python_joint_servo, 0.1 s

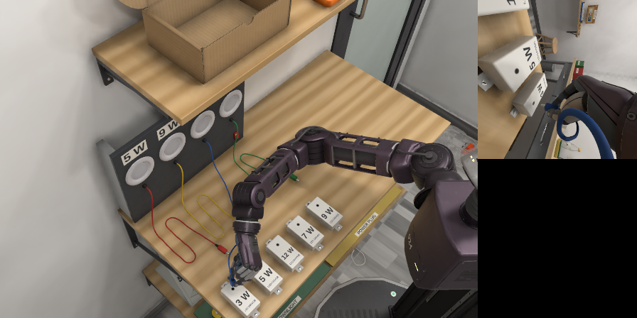R joints 63 35 -61 96 102 -53 -99, 528 21 75, 58 47 -66, -61 79 3, 1, tips 14 30 104, 14 49 106, 5 38 53, -9 36 47, -18 35 43. Torso joints 599. Base. Camera 531 448 1132, -2 -59 -81, -100 2 1
arm.servo_j([1.093, 0.616, -1.067, 1.678, 1.779, -0.929, -1.723])
arm.gripper.move(0.001)
arm.move_thumb(0.014, 0.030, 0.104)
arm.move_index(0.014, 0.049, 0.106)
arm.move_middle(0.005, 0.038, 0.053)
arm.move_ring(-0.009, 0.036, 0.047)
arm.move_little(-0.018, 0.035, 0.043)
torso.move(0.599)
base.move(0.000, 0.000, 0.000)

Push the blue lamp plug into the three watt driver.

arm.servo_j([1.085, 0.610, -1.078, 1.669, 1.780, -0.918, -1.781])
arm.gripper.move(0.000)
arm.move_thumb(0.014, 0.038, 0.101)
arm.move_index(0.015, 0.040, 0.102)
arm.move_ring(-0.009, 0.036, 0.046)
